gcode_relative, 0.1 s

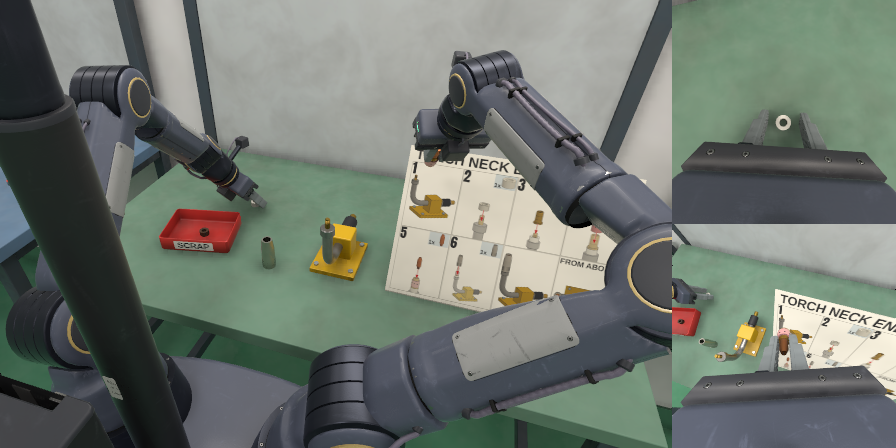R 490 -227 307, 60 23 -77, 36 -93 0, 14. L 660 222 18, 53 -26 -81, -44 -90 0, 44. Base. Camera -227 -261 662, 78 23 -59, 29 -96 1

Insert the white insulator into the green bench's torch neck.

T1 G91 G1 X0.0 Y0.0 Z0.0 A0.0 B0.0 C0.0 S7.4
T2 G91 G1 X0.0 Y0.0 Z0.0 A0.0 B0.0 C0.0 S15.2
